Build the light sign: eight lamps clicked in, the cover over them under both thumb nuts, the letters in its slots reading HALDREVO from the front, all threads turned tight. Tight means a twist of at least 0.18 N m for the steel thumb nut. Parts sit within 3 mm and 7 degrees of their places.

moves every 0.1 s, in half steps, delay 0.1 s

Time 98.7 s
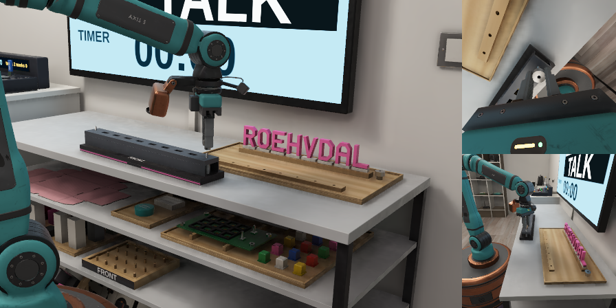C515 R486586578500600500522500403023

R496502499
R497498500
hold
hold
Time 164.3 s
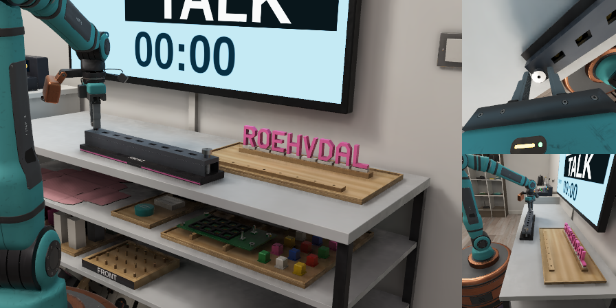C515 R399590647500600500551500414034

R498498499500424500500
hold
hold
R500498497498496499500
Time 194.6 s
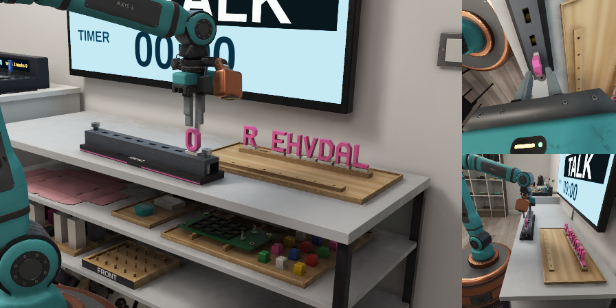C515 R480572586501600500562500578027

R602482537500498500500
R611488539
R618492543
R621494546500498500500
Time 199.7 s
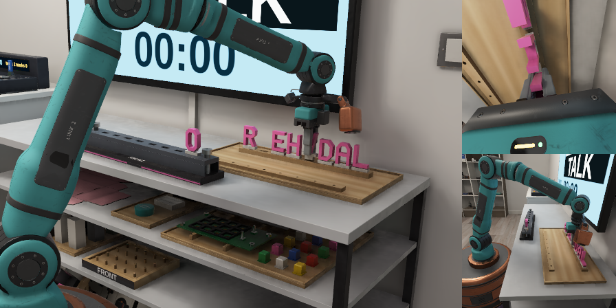C515 R554595615500600500558500581014

R491408498
R475408495
R455414488
R431422483
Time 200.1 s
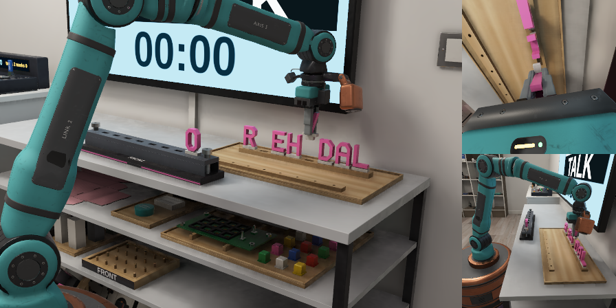C515 R553581615500600500558500581014

R409438478
R393450475500502500500
R380464471
R373474468
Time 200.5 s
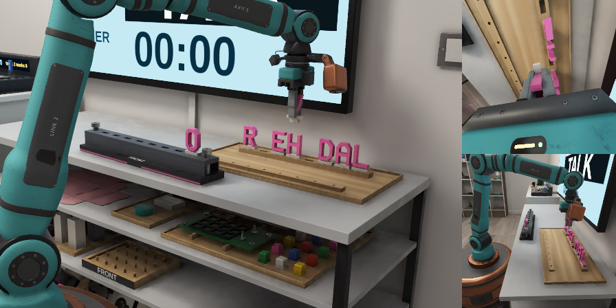C515 R540571612500600500559500581014

R365482467499502502500
R361488466
R357492465499502502500
R357496465500502500500
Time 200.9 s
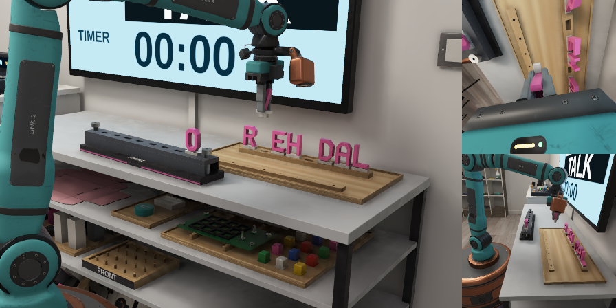C515 R516568606500600500560500580014

R358498466
R363500467502502501500
R367500468
R374502469500502503500
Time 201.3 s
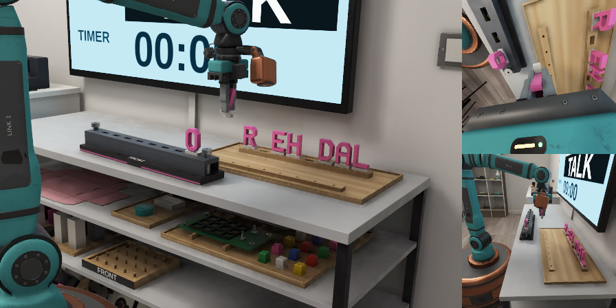C515 R495568600501600500561500579014

R380504471499502502500
R391510473
R404520476500502500500
R433538483
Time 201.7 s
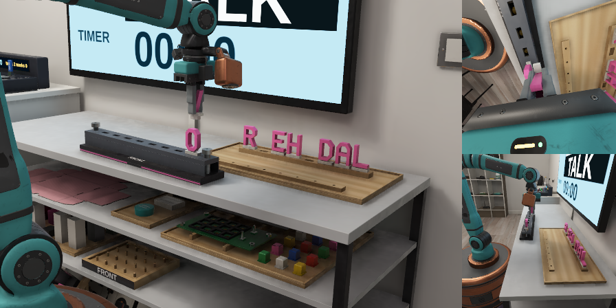C515 R473569595500600500562500579014

R464558490
R487572497
R497574500
R498560499
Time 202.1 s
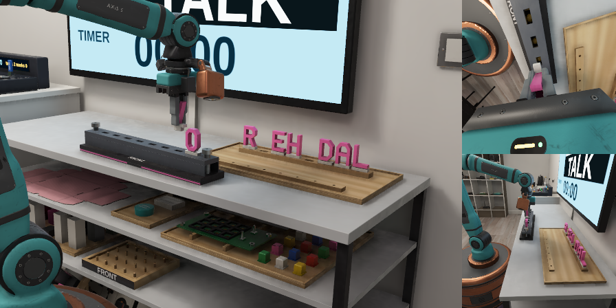C515 R467578593500600500562500578014

R498544499
R498528499
R498516499
hold
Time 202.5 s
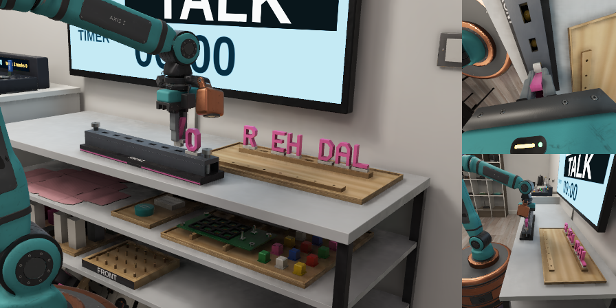C515 R467587593500600500562500578014

hold
hold
R498504499
R499510502
R499514502
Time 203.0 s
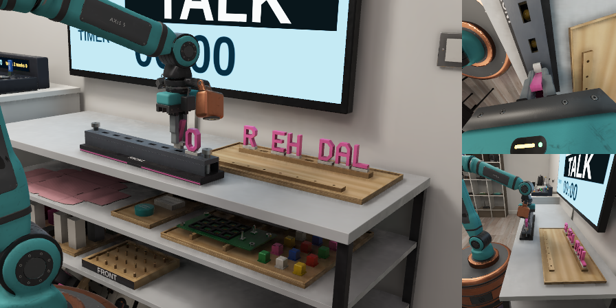C515 R467588593500600500562500578014

R499514502
R498516499
R498518499
R498514499
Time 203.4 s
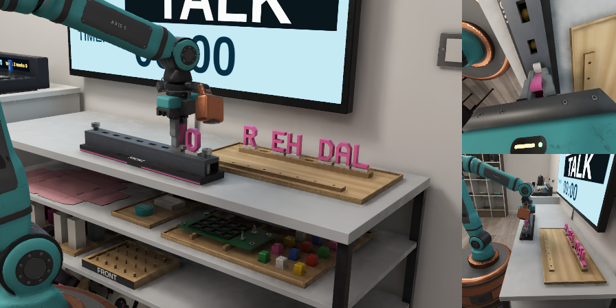C515 R467591593500600500562500578014

hold
hold
R498500499500500500514
hold
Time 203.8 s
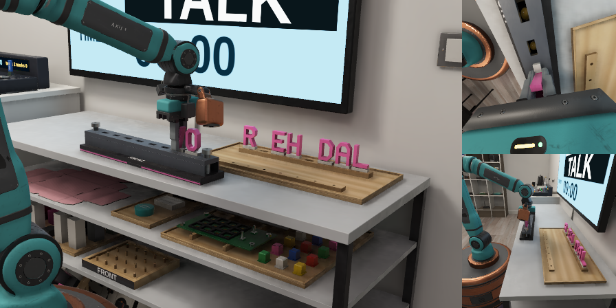C515 R467592593500600500562500578014

hold
hold
R498496499
R498480499
R498462499
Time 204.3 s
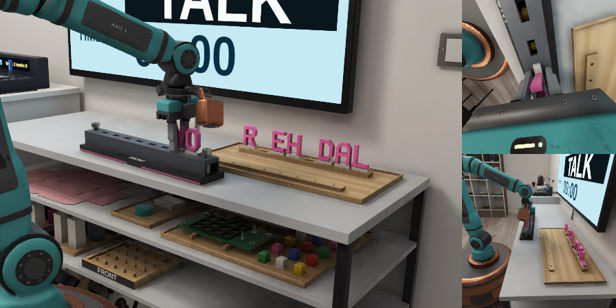C515 R467592593500600500562500578028

R498436499
R498420499
R498410499
R503410503
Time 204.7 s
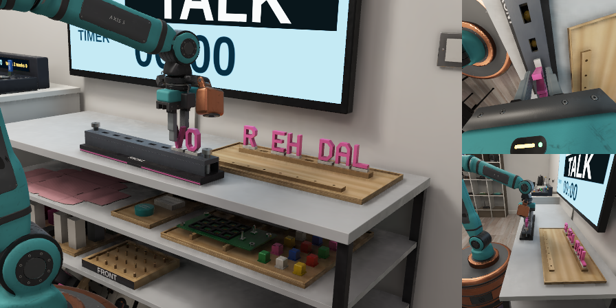C515 R467582593500600500562500578028

R525424514
R552444528500498500500
R580466542
R598480552
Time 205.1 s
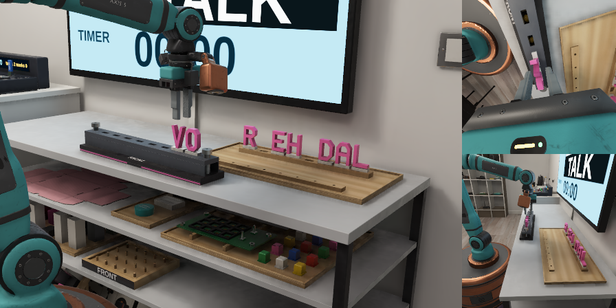C515 R472570596500600500562500579028

R608490555500498500500
R614494560
R618496561
R623498562500498500500
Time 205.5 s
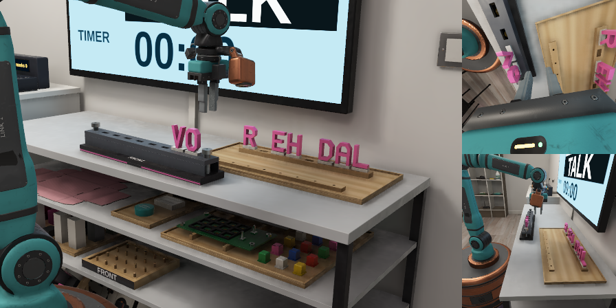C515 R487568605500600500561500579028

R624500564
R623504562501498498500
R618510561501498498500
R611516558
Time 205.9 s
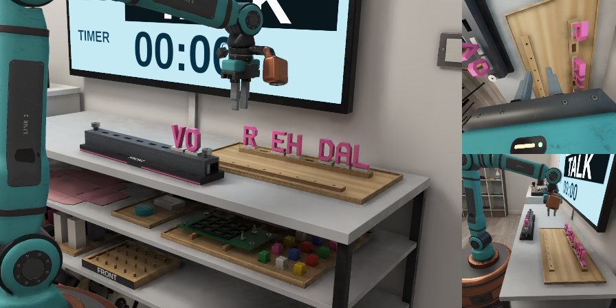C515 R511569617499600500560501580028

R604524554
R595534549501498498500
R578548540
R561558531
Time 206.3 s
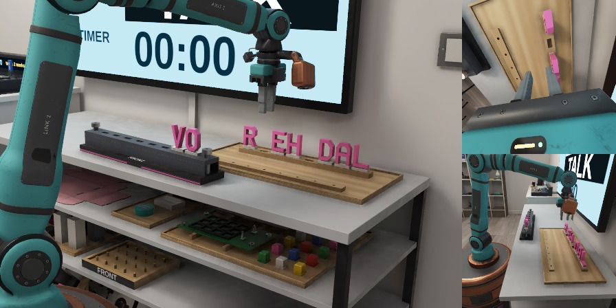C515 R526573626500600500559500580028

R535554517
R518542507
R504526501
R500514500
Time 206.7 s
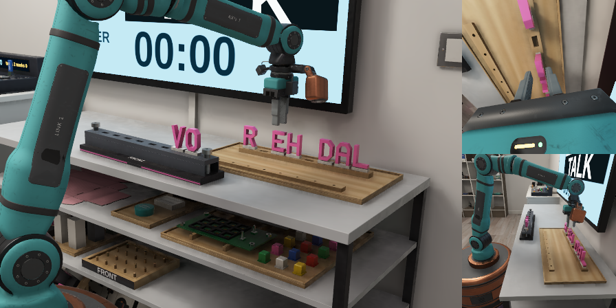C515 R534582630500600500559500581028

R498506499
R498502499
hold
hold
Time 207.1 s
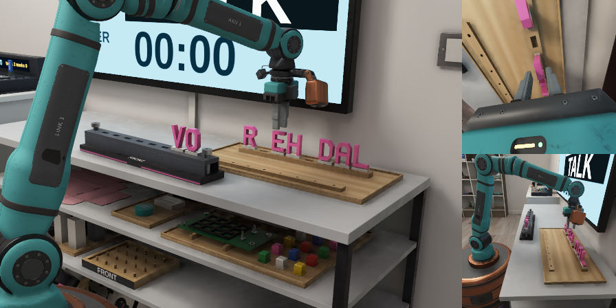C515 R534584630500600500559500581028

hold
R500510497
R500524497
R500544497
R498558499
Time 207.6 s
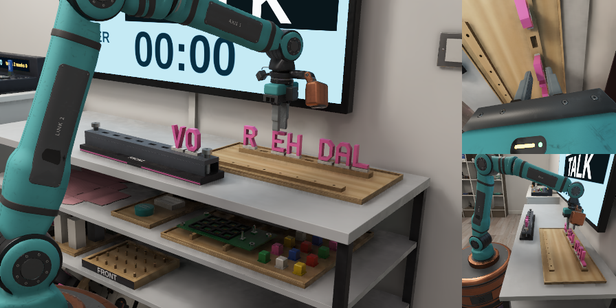C515 R534587630500600500559500581028

R498566499
R498566499
R498554499
R498538499
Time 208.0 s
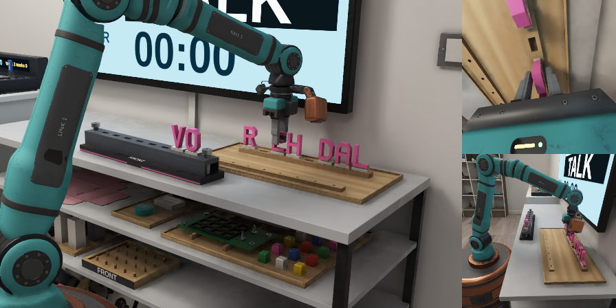C515 R534596630500600500559500581028

R498520499
hold
hold
R498498499500498500472
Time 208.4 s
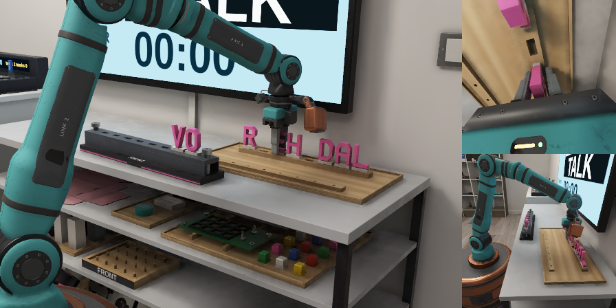C515 R534602630500600500559500581028

hold
hold
hold
hold
hold
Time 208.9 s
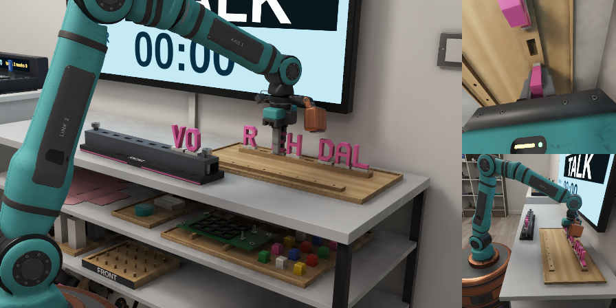C515 R534602630500600500558500581013

R500480497
R500462497
R497436497
R493418496
R482408493
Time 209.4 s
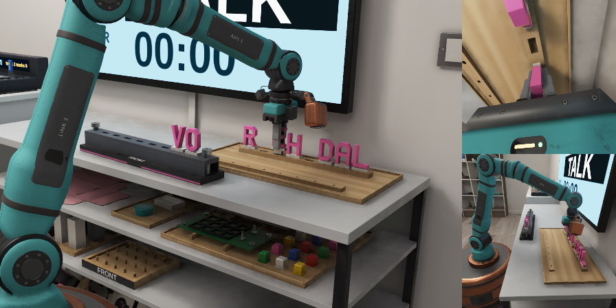C515 R534597630500600500558500581013

R471404488500502500500
R455406482
R437412478
R420424471
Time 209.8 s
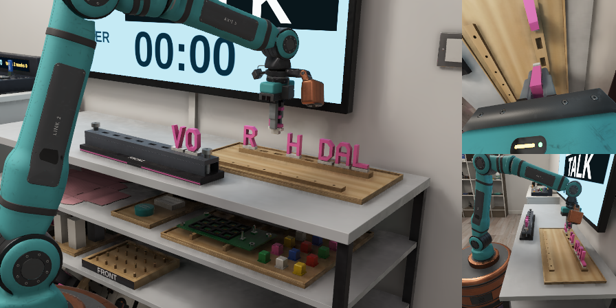C515 R530582628500600500559500581013

R405436467
R392450460500502500500
R383462456
R374474453
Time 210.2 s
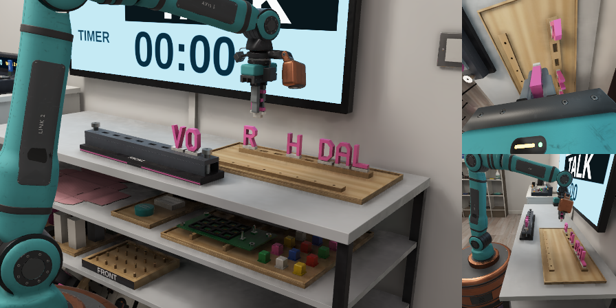C515 R516571623500600500559500581013

R368484451499502502500
R366490451
R367496453499502502500
R370498452
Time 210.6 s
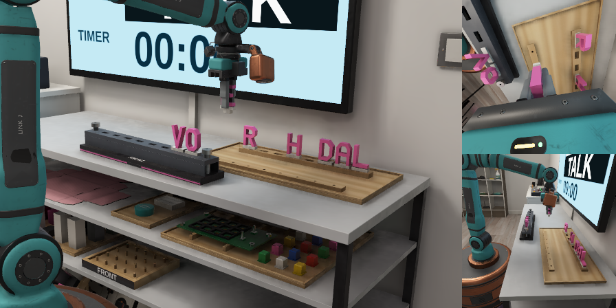C515 R495568615501600500560500580013

R374502453502502501500
R380502456502502501500
R386506458
R396512462499502502500
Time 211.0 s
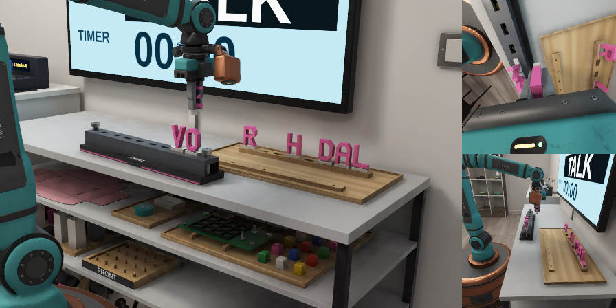C515 R471568607501600500561499579013

R408520466
R439538477
R468556488
R490572497
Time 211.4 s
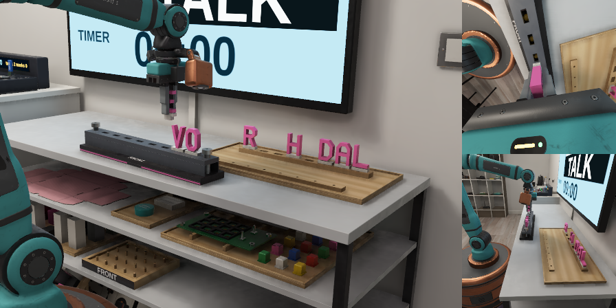C515 R458571602500600500562500579013

R498574499
R498562499
R497544497
R497526497
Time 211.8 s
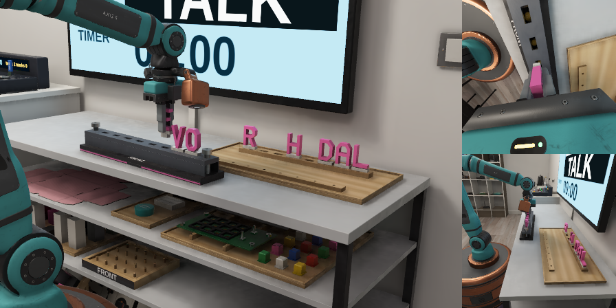C515 R457583601500600500562501579013

R498514499
hold
hold
R498500499
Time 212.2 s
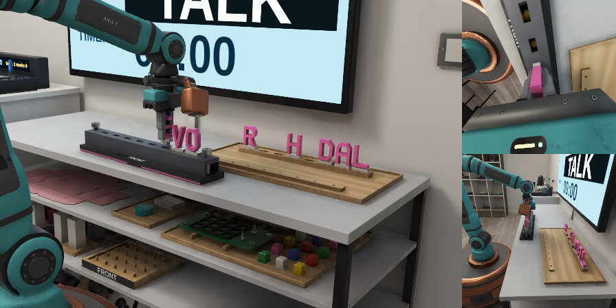C515 R457587601500600500562500579013

hold
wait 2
R498504499
R498508499
R498512499
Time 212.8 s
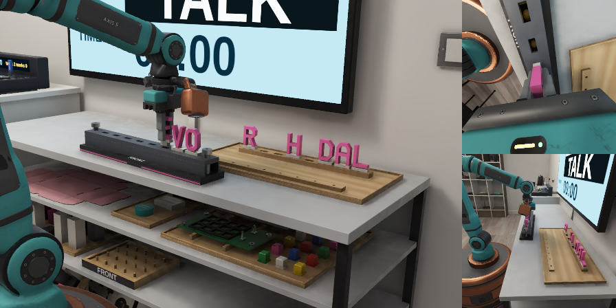C515 R457588601500600500562500579013

R498514499
R498516499
R500518500
hold
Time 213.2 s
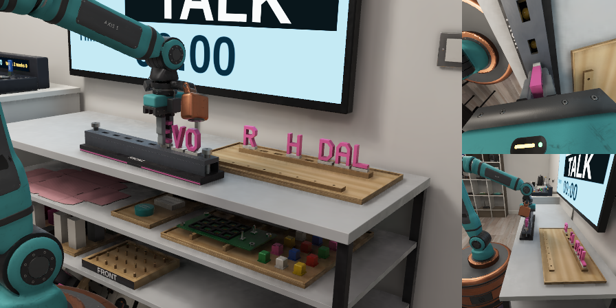C515 R457591601500600500562500579013

R498506499
hold
hold
R498502499500500500514
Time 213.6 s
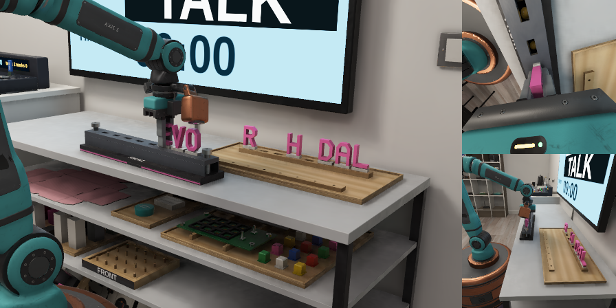C515 R457592601500600500562500579013

hold
hold
R498498499
R498488499
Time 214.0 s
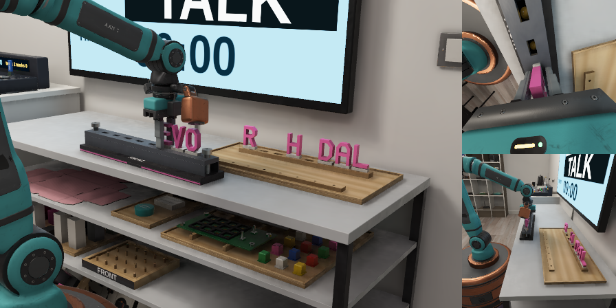C515 R457592601500600500562500579027

R498472499
R498450499
R498430499
R498416499
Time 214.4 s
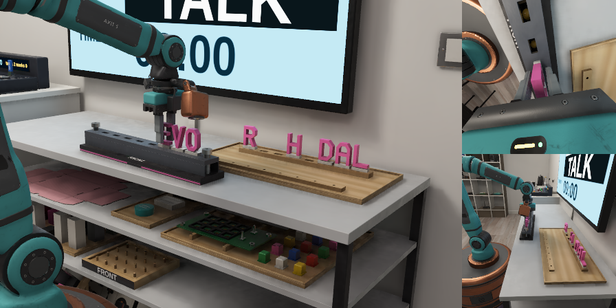C515 R457588601500600500562500579027

R498412499
R509418508
R529432522
R553452540
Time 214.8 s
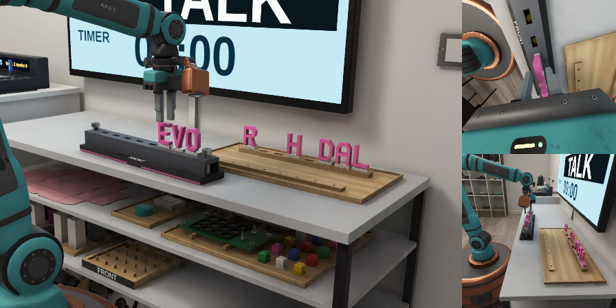C515 R458574602500600500562500579027

R574470555
R586484565500498500500
R595490570
R600494574
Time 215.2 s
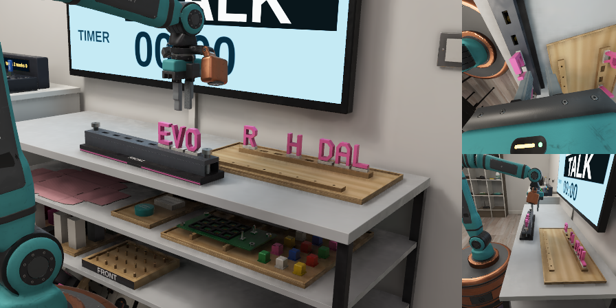C515 R472569613500600500561501579027

R605496577501498498500
R607500578
R607502578501496498500
R603506577
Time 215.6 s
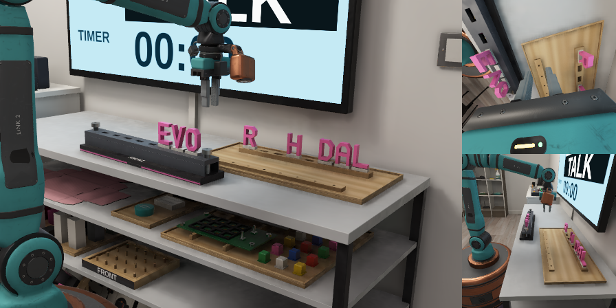C515 R488568624500600500561500580027

R598512573
R592520568
R586530563500498500500
R574542552
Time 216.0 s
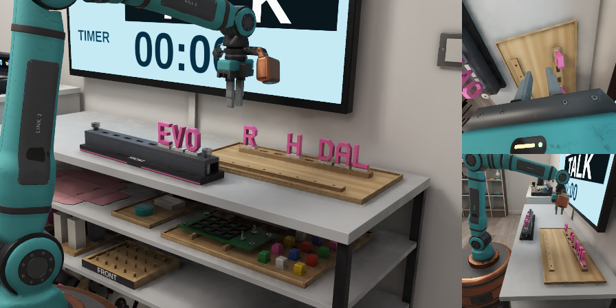C515 R504571637500600500559500580027

R559556542
R539556528
R521548515501500498500
R507532504
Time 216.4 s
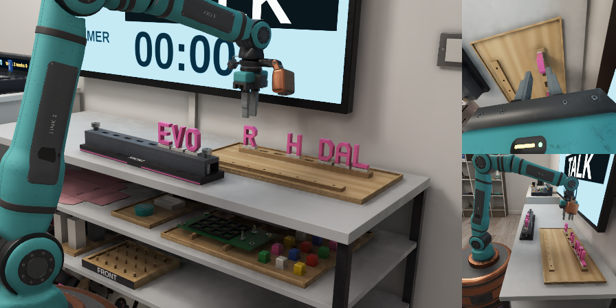C515 R513580644499600499559501581027

R501520498
hold
R501504498
hold
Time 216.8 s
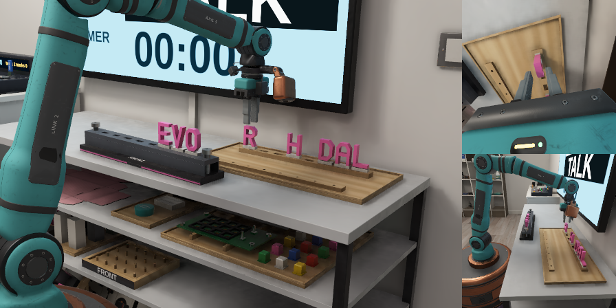C515 R514584645500600500559500581027

hold
hold
hold
R497508497
R498524496
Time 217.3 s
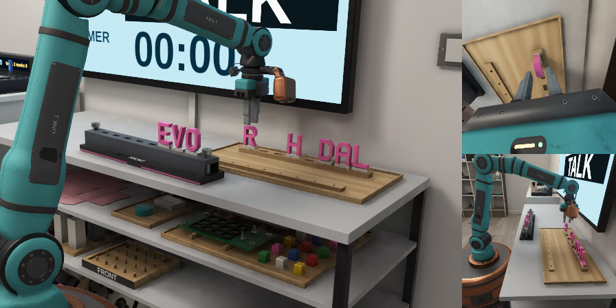C515 R514584645500600500559500581027

R498544496
R500558497
R498564499
R498564499
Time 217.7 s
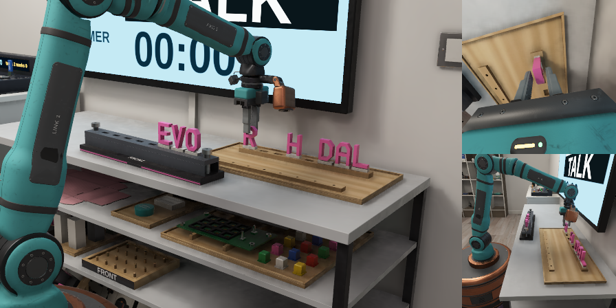C515 R514592644500600500559500581027

R498554499
R500538497
R500522497
hold
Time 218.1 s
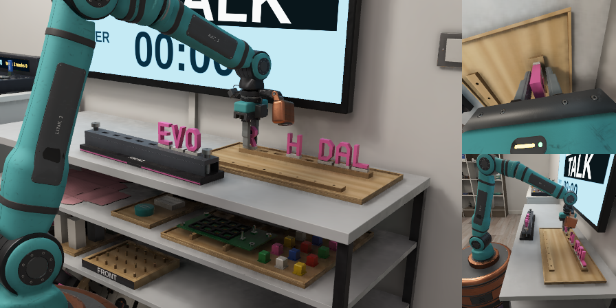C515 R514601644500600500559500581027

hold
R498496499500498500473
hold
hold
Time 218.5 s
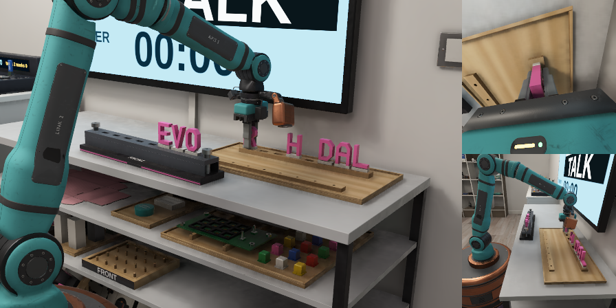C515 R514602645500600500558500581013

hold
R500498497
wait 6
R500480497
R500458497
R497432495
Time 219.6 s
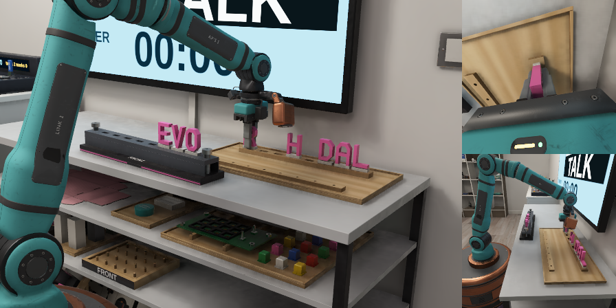C515 R514601644500600500558500581014

R492414494
R482404490
R472400484500502500500
R454404474
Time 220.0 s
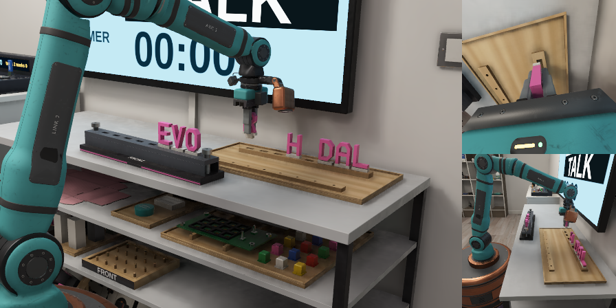C515 R513589644500600500558500581014

R438410465
R418422457
R404436450500502500500
R392454442
